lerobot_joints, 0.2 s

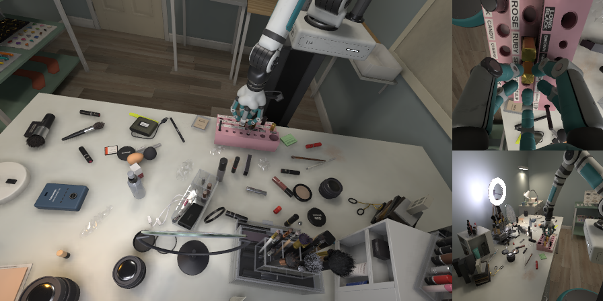R joints 36 38 116 -1 25 17, 435 -269 99, 0 -1 -100, 63 -78 1, 30, tips 0 -23 146, 22 -7 146, 13 19 147, -13 19 146, -22 -7 146. Torso joints 720. Base. Camera 1022 -392 661, -60 8 -80, -5 99 14
{"j1.pos": 35.5, "j2.pos": 38.3, "j3.pos": 116.2, "j4.pos": -0.9, "j5.pos": 25.2, "j6.pos": 16.5, "grip.pos": 19, "thumb_x.pos": 0.0, "thumb_y.pos": -22.8, "thumb_z.pos": 146.1, "index_x.pos": 21.8, "index_y.pos": -7.1, "index_z.pos": 146.1, "middle_x.pos": 13.4, "middle_y.pos": 19.0, "middle_z.pos": 146.6, "ring_x.pos": -13.5, "ring_y.pos": 18.6, "ring_z.pos": 146.1, "little_x.pos": -21.8, "little_y.pos": -7.1, "little_z.pos": 146.1, "t1.pos": 719.9, "forward.pos": 0.0, "left.pos": 0.0, "turn_left.pos": 0.0}

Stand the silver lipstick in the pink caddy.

{"j1.pos": 34.6, "j2.pos": 34.2, "j3.pos": 116.9, "j4.pos": -0.8, "j5.pos": 28.7, "j6.pos": 17.4, "grip.pos": 22, "thumb_x.pos": 0.0, "thumb_y.pos": -25.8, "thumb_z.pos": 146.1, "index_x.pos": 23.8, "index_y.pos": -8.1, "index_z.pos": 146.1, "middle_x.pos": 15.4, "middle_y.pos": 21.0, "middle_z.pos": 146.6, "ring_x.pos": -15.4, "ring_y.pos": 20.6, "ring_z.pos": 146.1, "little_x.pos": -24.8, "little_y.pos": -8.1, "little_z.pos": 146.1, "t1.pos": 719.9, "forward.pos": -0.1, "left.pos": -0.2, "turn_left.pos": 0.0}
